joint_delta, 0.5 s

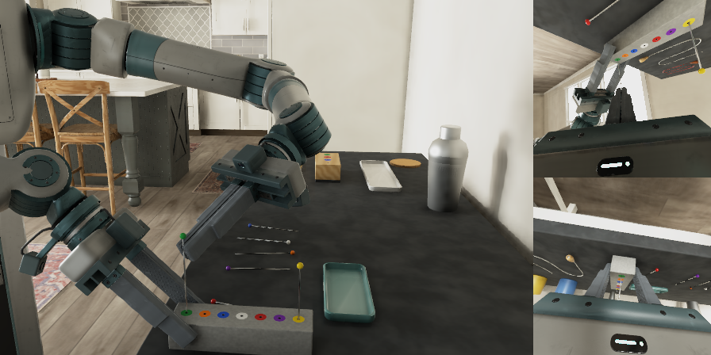R joints 74 12 -95 95 37 -51 55, 673 163 26, 50 50 -70, -71 71 0, 50. L joints 69 54 -79 90 136 -47 -72, 669 172 126, 16 -88 -45, 98 18 0, 0. Torso joints 729. Camera 1144 -93 369, -75 61 -27, 63 78 0

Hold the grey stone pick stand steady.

R502499499498506499498490 L493499502498499502495499
